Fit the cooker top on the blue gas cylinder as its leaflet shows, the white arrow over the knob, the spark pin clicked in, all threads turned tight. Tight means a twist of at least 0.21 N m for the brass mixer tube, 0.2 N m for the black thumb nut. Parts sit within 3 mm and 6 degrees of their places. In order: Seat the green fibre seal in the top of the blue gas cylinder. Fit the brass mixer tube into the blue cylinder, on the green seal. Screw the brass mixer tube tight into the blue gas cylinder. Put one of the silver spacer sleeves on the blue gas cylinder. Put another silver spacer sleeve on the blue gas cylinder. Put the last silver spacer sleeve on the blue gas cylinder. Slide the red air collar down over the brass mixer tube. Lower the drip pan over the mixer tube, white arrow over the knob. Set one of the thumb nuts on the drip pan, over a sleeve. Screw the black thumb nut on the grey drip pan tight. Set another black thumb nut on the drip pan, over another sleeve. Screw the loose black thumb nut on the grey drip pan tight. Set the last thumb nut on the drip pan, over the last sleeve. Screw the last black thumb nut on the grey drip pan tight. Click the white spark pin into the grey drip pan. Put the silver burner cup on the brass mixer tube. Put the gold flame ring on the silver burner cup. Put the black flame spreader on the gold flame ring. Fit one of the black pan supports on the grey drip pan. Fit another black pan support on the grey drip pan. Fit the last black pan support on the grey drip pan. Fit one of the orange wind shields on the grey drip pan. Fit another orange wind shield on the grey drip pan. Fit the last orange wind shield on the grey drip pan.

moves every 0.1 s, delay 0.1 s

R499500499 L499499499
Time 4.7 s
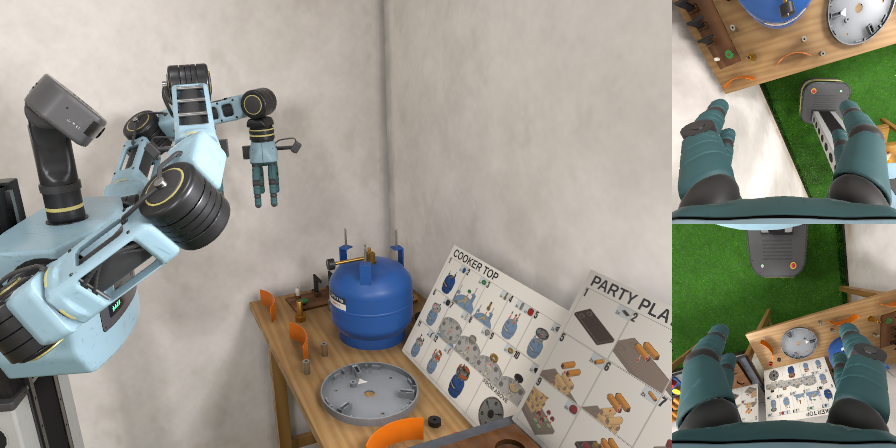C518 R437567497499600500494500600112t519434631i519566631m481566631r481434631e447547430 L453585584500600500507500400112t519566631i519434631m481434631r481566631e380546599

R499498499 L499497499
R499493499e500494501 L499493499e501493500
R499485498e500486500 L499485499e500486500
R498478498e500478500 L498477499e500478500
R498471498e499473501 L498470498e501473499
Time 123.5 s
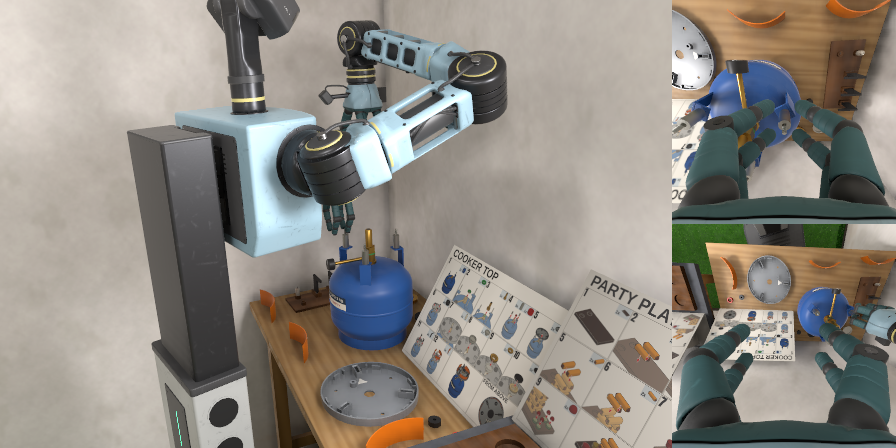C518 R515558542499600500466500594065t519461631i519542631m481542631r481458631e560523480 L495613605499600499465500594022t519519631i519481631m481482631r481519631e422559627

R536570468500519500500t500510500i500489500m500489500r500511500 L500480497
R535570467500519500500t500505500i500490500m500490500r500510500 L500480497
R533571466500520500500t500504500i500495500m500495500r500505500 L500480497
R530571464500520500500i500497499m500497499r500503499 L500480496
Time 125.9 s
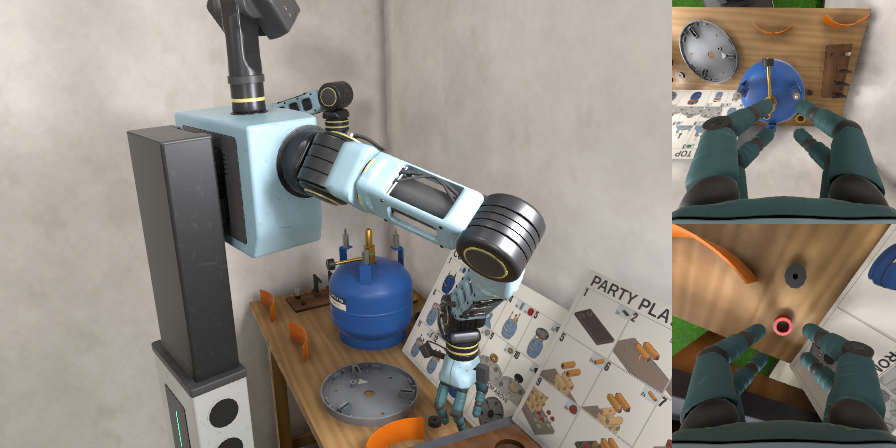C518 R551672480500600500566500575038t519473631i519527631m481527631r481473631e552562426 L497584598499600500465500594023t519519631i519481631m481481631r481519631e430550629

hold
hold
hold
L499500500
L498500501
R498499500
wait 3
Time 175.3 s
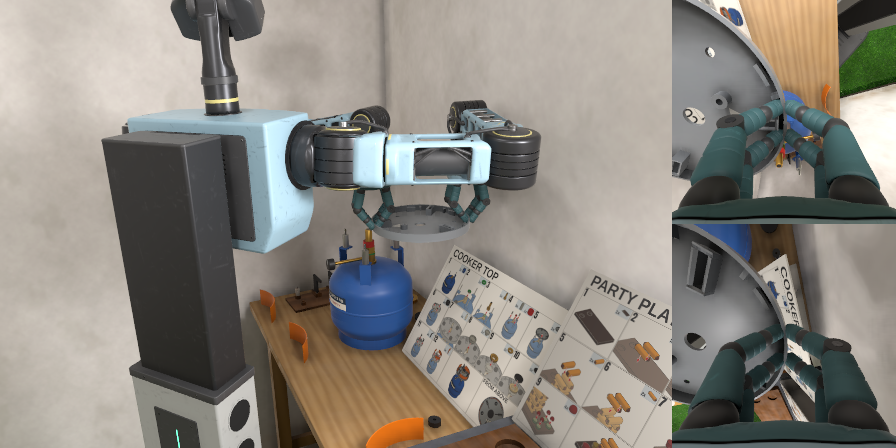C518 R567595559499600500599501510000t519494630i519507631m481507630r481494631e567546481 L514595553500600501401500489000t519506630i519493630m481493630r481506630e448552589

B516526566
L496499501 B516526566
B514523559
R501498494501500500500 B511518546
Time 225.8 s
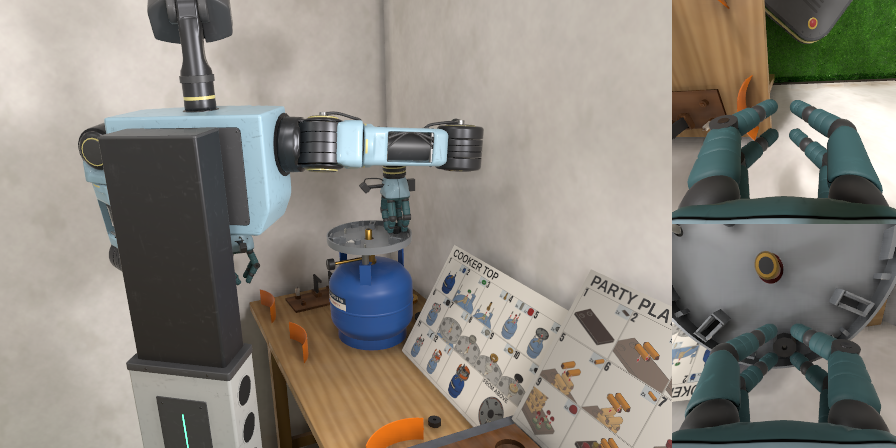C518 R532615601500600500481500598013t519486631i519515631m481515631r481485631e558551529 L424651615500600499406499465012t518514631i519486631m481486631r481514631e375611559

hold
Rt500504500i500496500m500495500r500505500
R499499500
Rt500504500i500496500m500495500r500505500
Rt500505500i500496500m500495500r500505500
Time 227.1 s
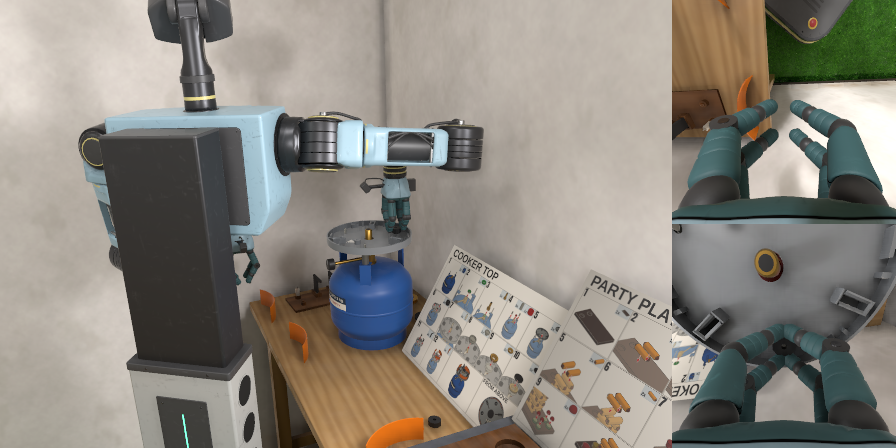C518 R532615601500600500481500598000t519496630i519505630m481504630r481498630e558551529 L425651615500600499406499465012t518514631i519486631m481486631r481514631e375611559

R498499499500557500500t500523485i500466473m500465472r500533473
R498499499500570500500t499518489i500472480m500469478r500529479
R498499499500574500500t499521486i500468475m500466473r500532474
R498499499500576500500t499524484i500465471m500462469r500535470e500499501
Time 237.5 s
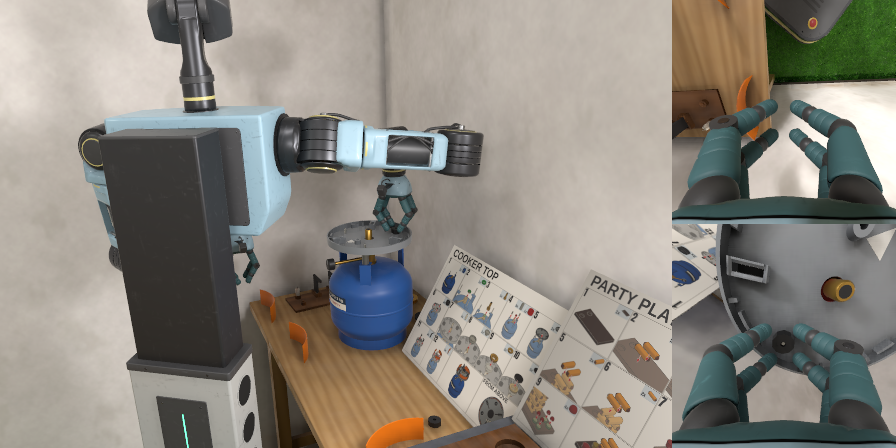C518 R532613601500600500411500546025t519479631i519520631m481520631r481482630e558554529 L424651614500600499406500465012t518514631i519486631m481486631r481514631e375612558

R501496502494458502500i500501500r500497500e498498513
R500498503492443501500r500500499
R500498502491436500500r500501500
R499497502491434498500
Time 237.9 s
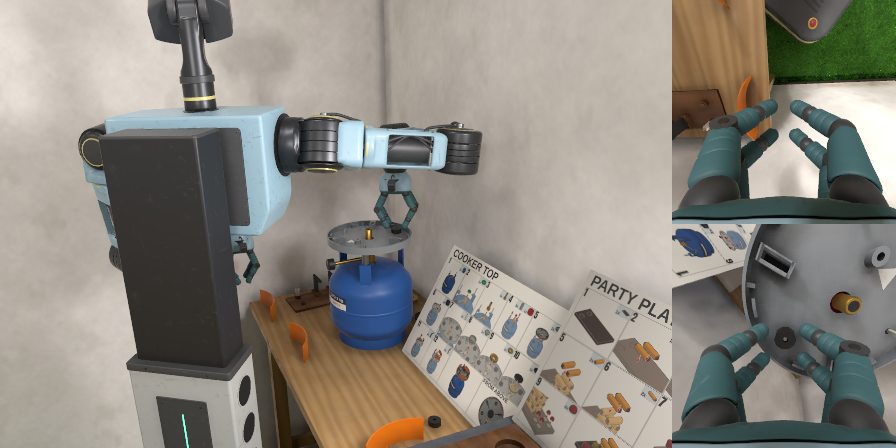C518 R533612601500600495401500511030t519477631i519524631m481523631r481476631e557553532 L425651615500600499406499465012t518514631i519486631m481486631r481514631e375612559

R499497502491433497500r500501500
R499498502492433495500
R499498501493433494500
R499498501494433492500
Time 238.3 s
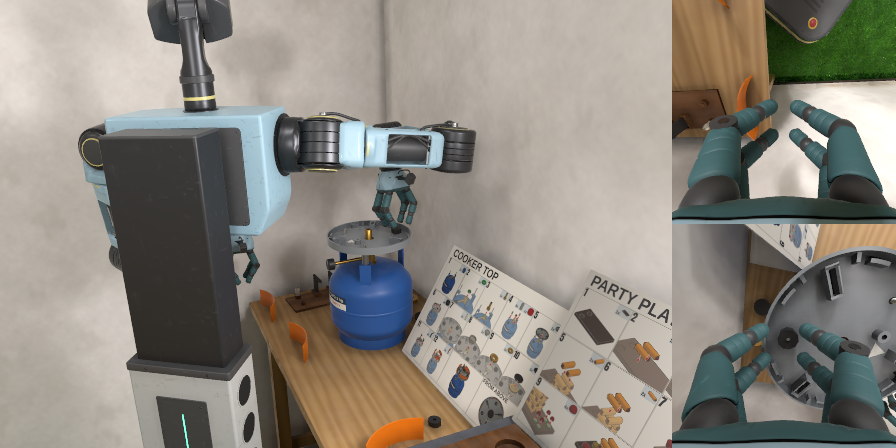C518 R533611602509599488420500440030t519477631i519524631m481523631r481477631e556553538 L424651615500600499406499465012t518514631i519486631m481486631r481514631e375612559

R499498501496433491500
R499498500497433490500e503494492
R499498500499434490500
R500498499501434491500
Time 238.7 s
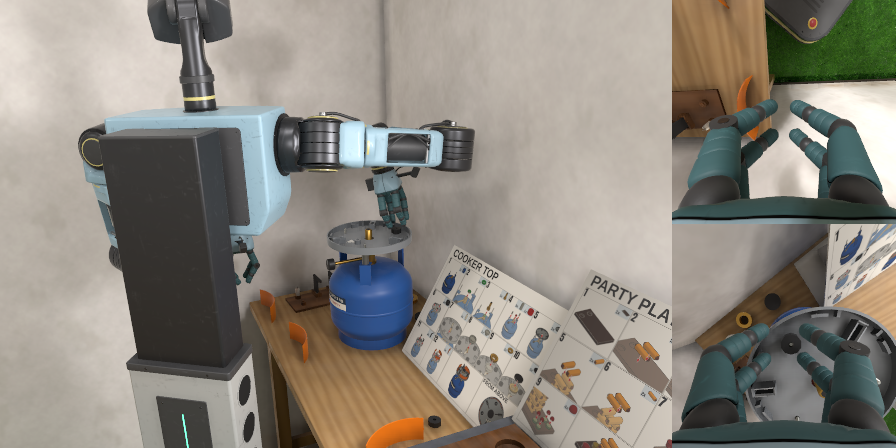C518 R533611603527596499494501400030t519477631i519524631m481523631r481477631e556552536 L424651615500600499406499465012t518514631i519486631m481486631r481514631e375611558

R500498499502434491500
R501498499504433492500
R501499499505436492500
R501501499504454495500
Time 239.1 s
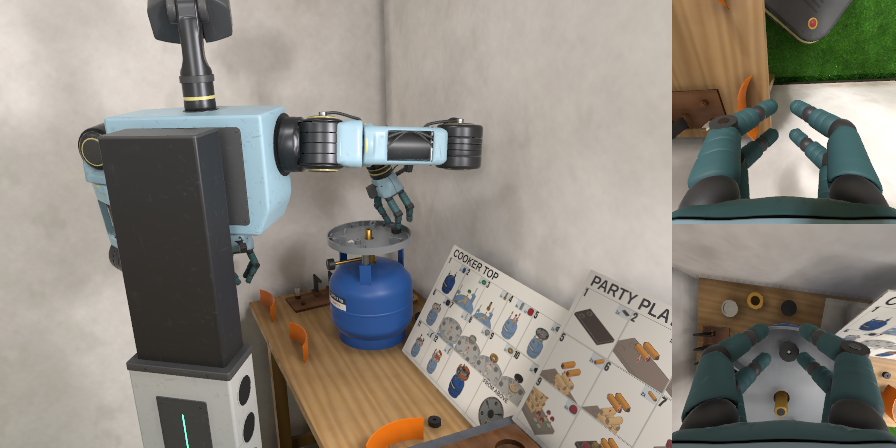C518 R534611604528593524564501423030t519477631i519524631m481523631r481477631e559550524 L424651615500600499406499465012t518514631i519486631m481486631r481514631e375611559

R500504499503475497500
R499506500
R498507500
R499506500
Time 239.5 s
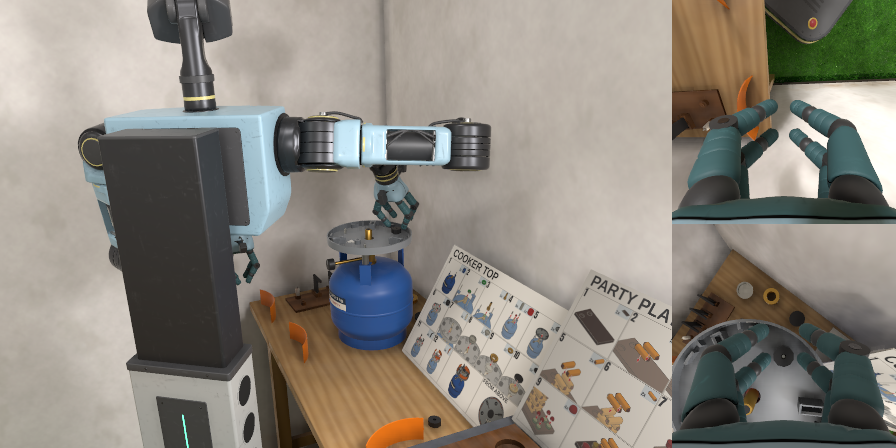C518 R534612604522591535584500446030t519477631i519524631m481523631r481477631e559549519 L424651615500600499406499465012t518514631i519486631m481486631r481514631e375611559

R499505499
hold
hold
hold
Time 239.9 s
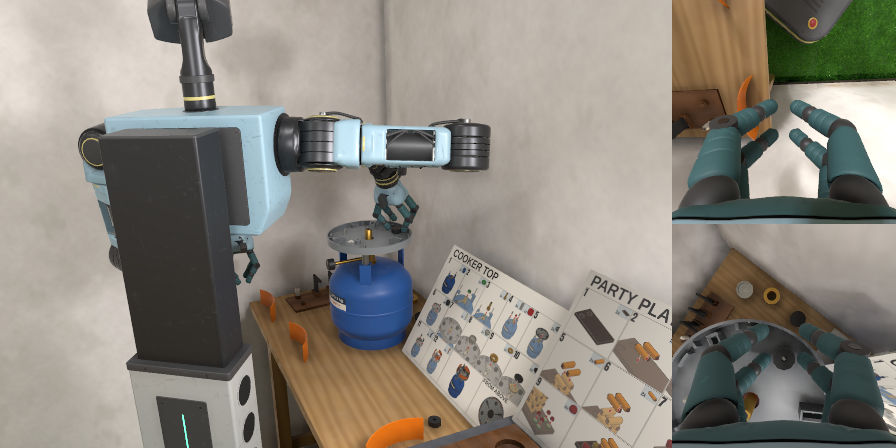C518 R534614604522591535584500446030t519477631i519524631m481523631r481477631e559550519 L424651614500600499406499465012t518514631i519486631m481486631r481514631e375611559

hold
Rm500490500r500510501
Rm500482494r500518494
Rm500482494r500518494
Rm500482493r500518493
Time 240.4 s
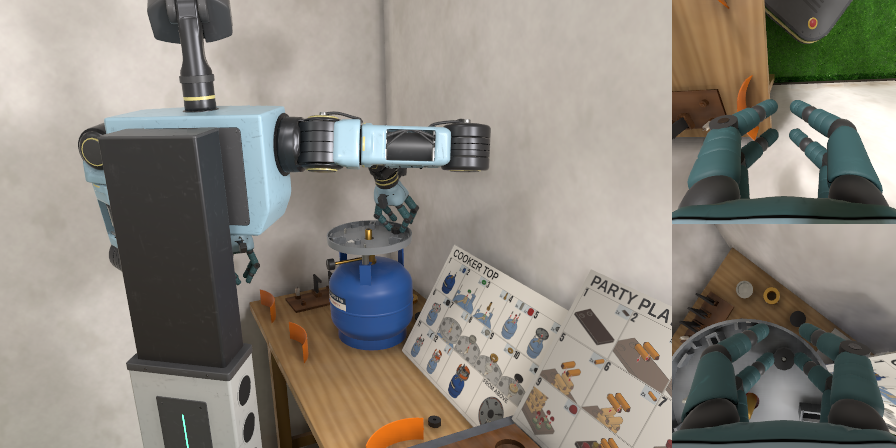C518 R534614604522591535584500446030t519477631i519524631m481518631r481482631e559550519 L424651615500600499406499465012t518514631i519486631m481486631r481514631e375611559

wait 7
R498498499
hold
hold
R499498498500513500500
R500498497500526500500
R500498496500536500500
R500498496500540500500e497504529
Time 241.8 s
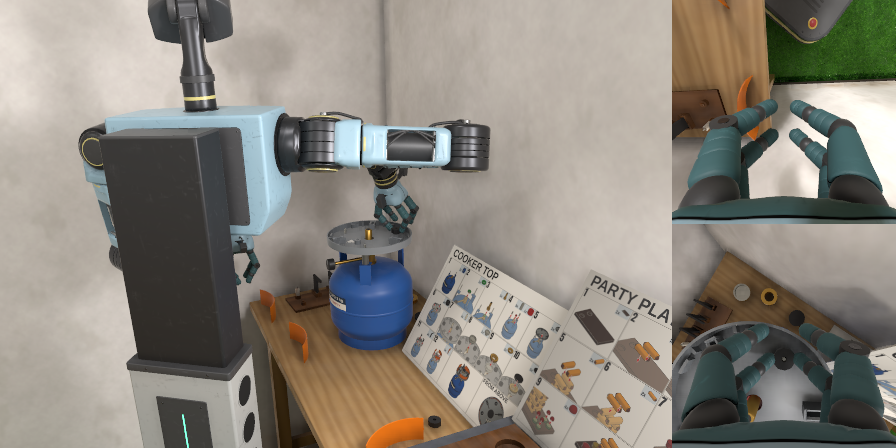C518 R535614604527591531574501433030t519477631i519524631m481518631r481482631e559551523 L425651615500600499406499465012t518514631i519486631m481486631r481514631e375611559

R500498495500541500500
R500498495500541500500
R499498495500541500500
R499498495500541500500
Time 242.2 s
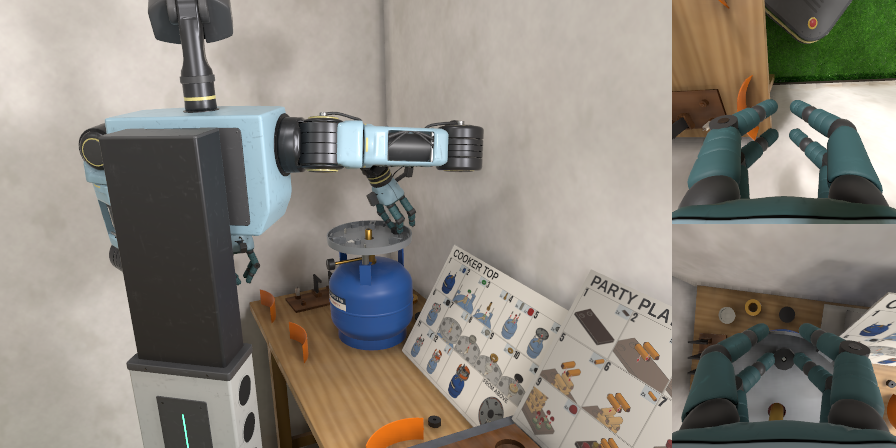C518 R536614602537591516537501407030t519477631i519524631m481518631r481482631e557552532 L424651615500600499406499465012t518514631i519486631m481486631r481514631e375612559

R498498495500542500500
R498498495500539500500
R498498496499528500500
hold
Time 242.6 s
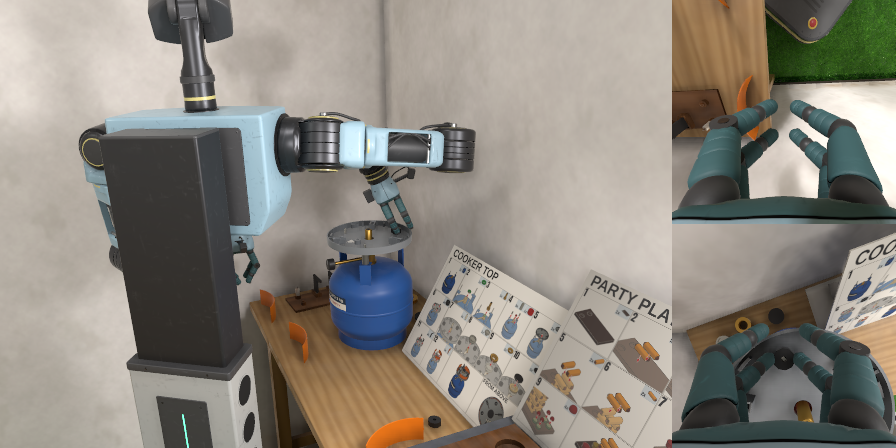C518 R536614601540592499497501400030t519477631i519524631m481518631r481482631e555554538 L424651615500600499406499465012t518514631i519486631m481486631r481514631e375612558

R498498498500506500500
hold
hold
hold
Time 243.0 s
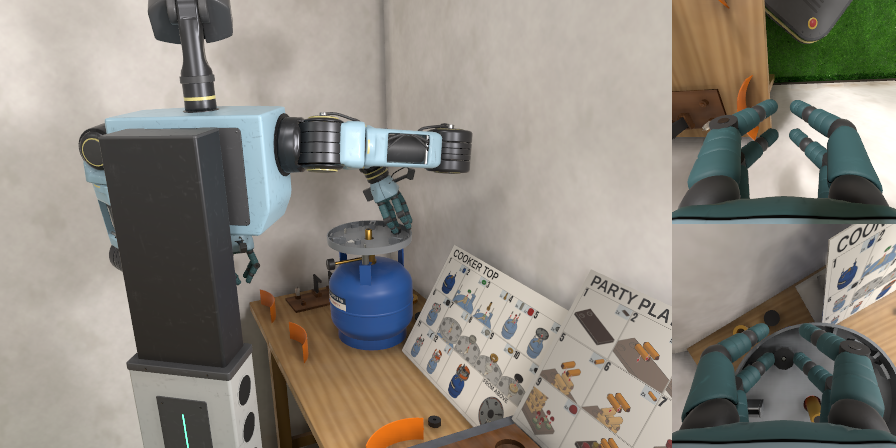C518 R536614600540591494484500401030t519477631i519524631m481518631r481482631e555555540 L424651615500600499406499465012t518514631i519486631m481486631r481514631e375612558

R498498497500515500500
R497498496500527500500
R497499496500527500500
hold
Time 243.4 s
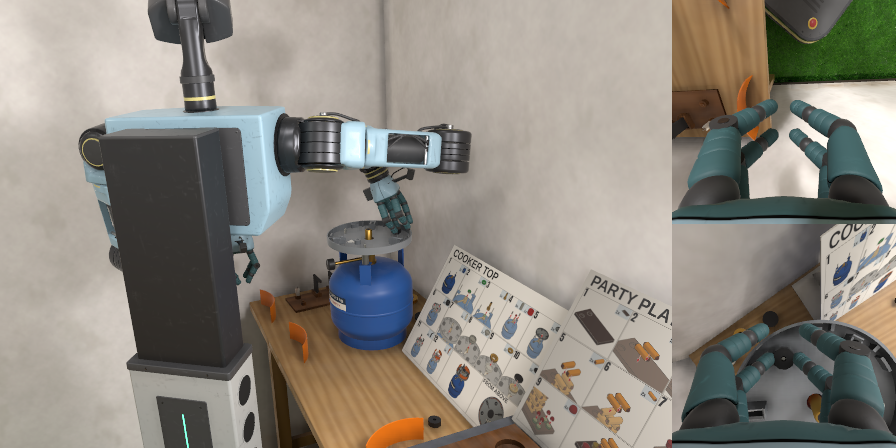C518 R535614600539592489472500404030t519477631i519524631m481518631r481482631e554555541 L424651615500600499406499465012t518514631i519486631m481486631r481514631e375612558

hold
hold
hold
R498498498500515500500
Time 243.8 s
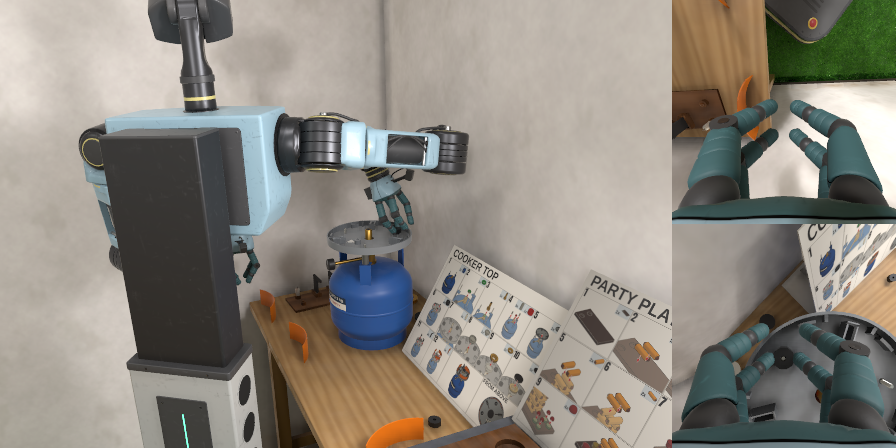C518 R535614599537591484459500409030t519477631i519524631m481518631r481481631e553556542 L424651615500600499406499465012t518514631i519486631m481486631r481514631e375612558

R497498497500527500500
R497499497500527500500
hold
hold
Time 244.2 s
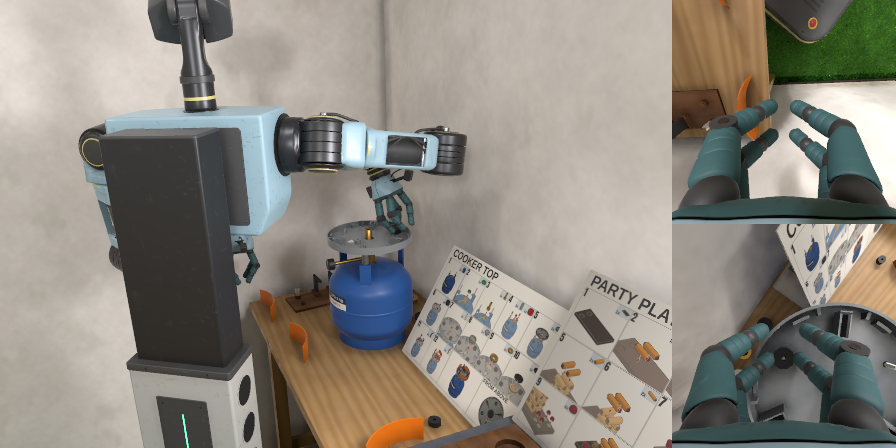C518 R535614599532591475439500421030t519477631i519524631m481518631r481481631e552557545 L424651615500600499406499465012t518514631i519486631m481486631r481514631e375612558

hold
hold
Rm500504500r500496500
Rm500510500r500494500
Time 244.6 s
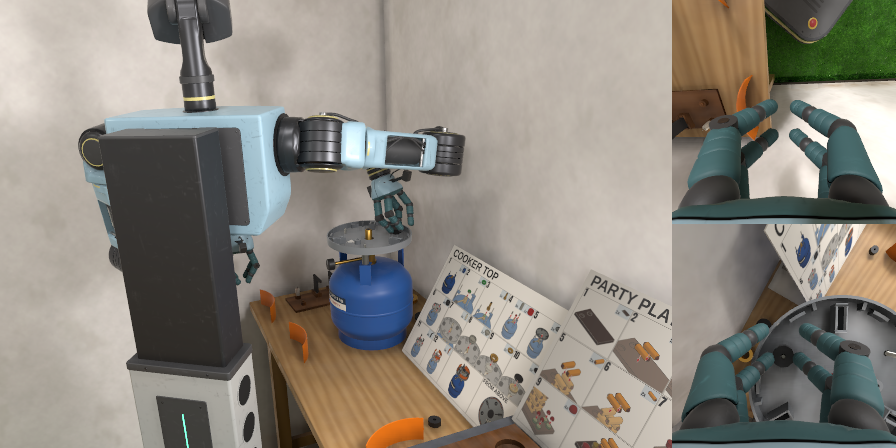C518 R534614599531591475436500423030t519477631i519524631m481518631r481481631e552557545 L424651615500600499406499465012t518514631i519486631m481486631r481514631e375612558

Rm500511500r500492500
Rr500493500
Rm500500499r500499500
R499499500m500496500r500502500
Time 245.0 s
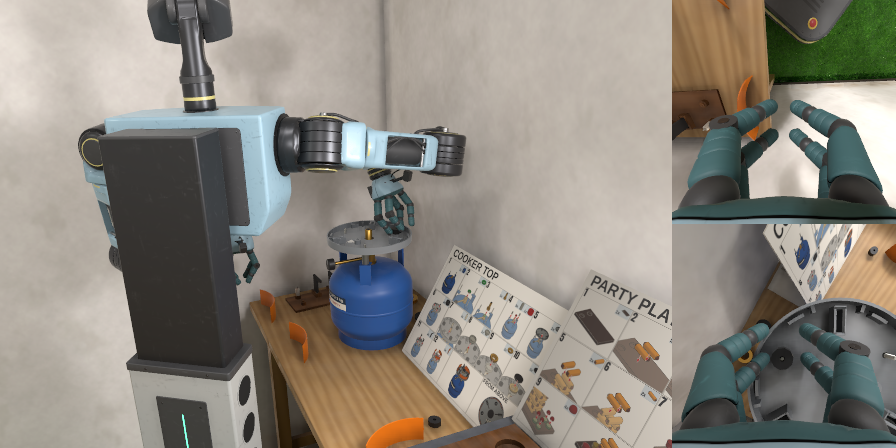C518 R535614598531591475436500423030t519477631i519524631m481528631r481475631e552557545 L424651614500600500406499465012t518514631i519486631m481486631r481514631e375612558

Rm500495500r500505500
hold
Rr500502500
Rr500499500
hold
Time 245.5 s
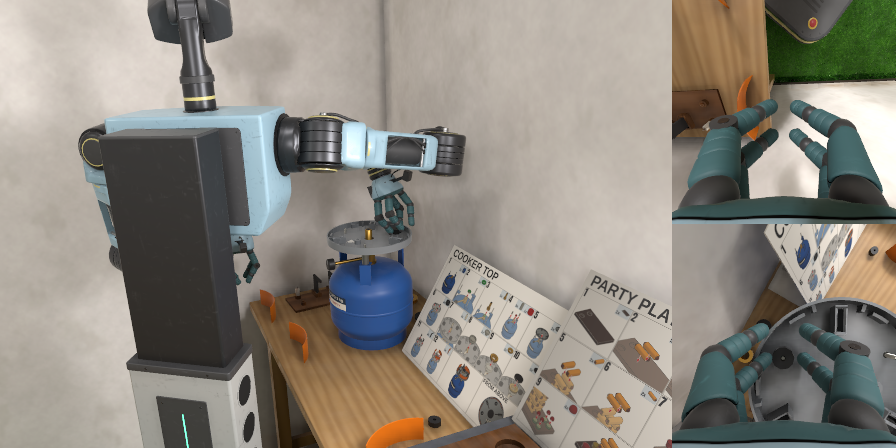C518 R535614598532591475437500423030t519477631i519524631m481523631r481477631e552557545 L424651615500600499406499465012t518514631i519486631m481486631r481514631e375612559

hold
R499495499e500493503
R499491499e501490502
R499488499e501487503
R498489499500497500500
R498492501500478500500
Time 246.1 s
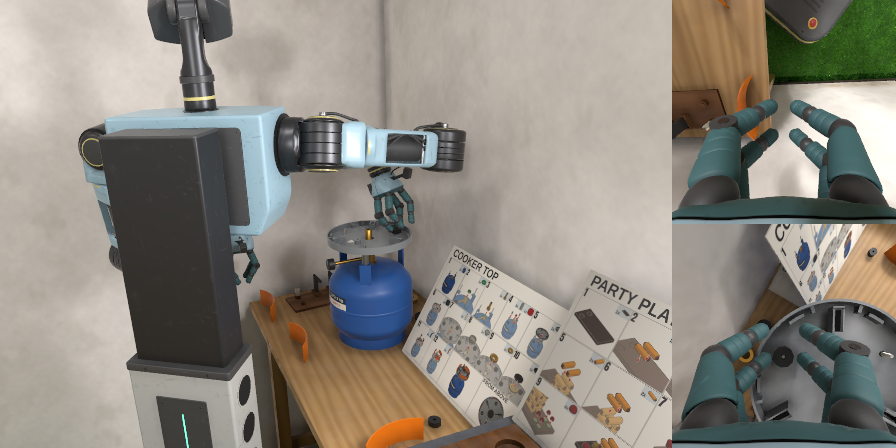C518 R535611598532591475437500423030t519477631i519524631m481523631r481477631e553553545 L424651615500600499406499465012t518514631i519486631m481486631r481514631e375612559

R498496503500456500500
R498498504500439500500
R498499504500431499500
R499499504500429499500
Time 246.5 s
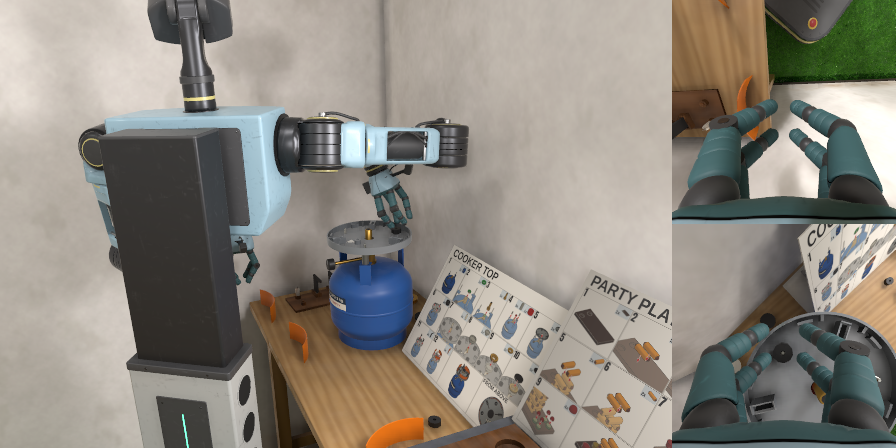C518 R535610600538592488470500405030t519477631i519524631m481523631r481477631e554552542 L424651615500600499406499465012t518514631i519486631m481486631r481514631e375612559

R499499505500429499500
R500499505499429500500
R500500505499433500500
R500502503500451500500
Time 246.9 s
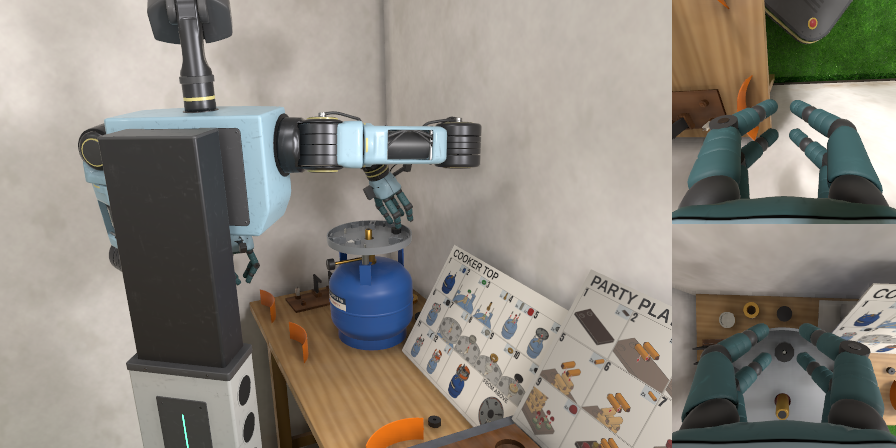C518 R534610603533592522556500417030t519477631i519524631m481523631r481477631e559549526 L424651615500600499406500465012t518514631i519486631m481486631r481514631e375612559

R500504502
R499507500501490500500
R499507500
R499506500
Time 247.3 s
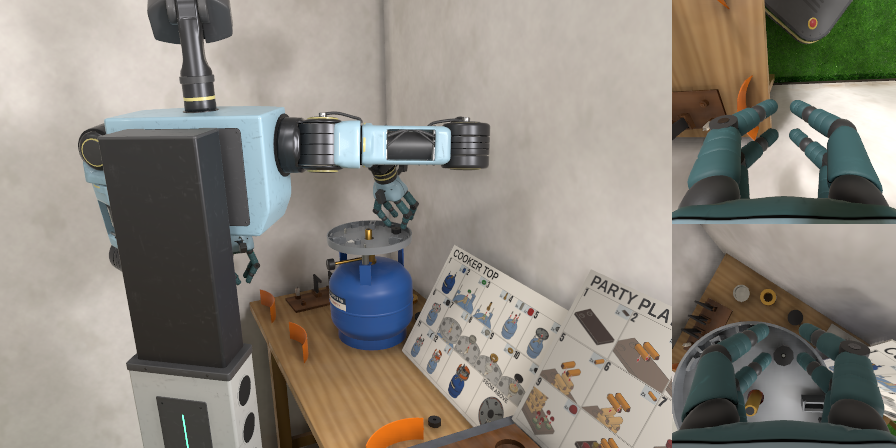C518 R534612604524591532580500440030t519477631i519524631m481523631r481477631e559549521 L424651615500600499406499465012t518514631i519486631m481486631r481514631e375612559

R499504499
hold
R499501499
hold
